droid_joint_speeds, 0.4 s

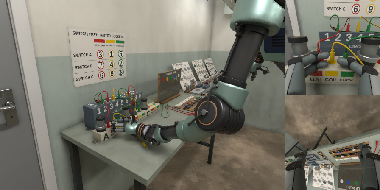R joints -3 11 138 1 -110 -92, 429 -293 223, 42 -15 -89, -6 98 -19, 126, tips 0 -75 146, 12 74 147, -12 74 147. L joints -7 18 66 61 36 54, 523 510 63, 86 52 0, 52 -86 -3, 18, tips 0 19 130, 12 -15 131, -12 -18 131. Torso joints 822. Base. Camera -227 696 420, 88 -39 -28, -40 -91 1

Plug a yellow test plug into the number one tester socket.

[0.00, -0.01, 0.00, -0.01, 0.00, -0.01, 0.00, 0.000, 0.000, 0.000, 0.000, 0.000, 0.000, 0.000, 0.000, 0.000, -0.65, 0.03, 0.81, 0.32, -0.04, -0.34, 0.88, 0.000, -0.007, 0.001, 0.000, 0.000, 0.000, 0.000, 0.006, -0.003, 0.000, 0.000, 0.000, 0.000]
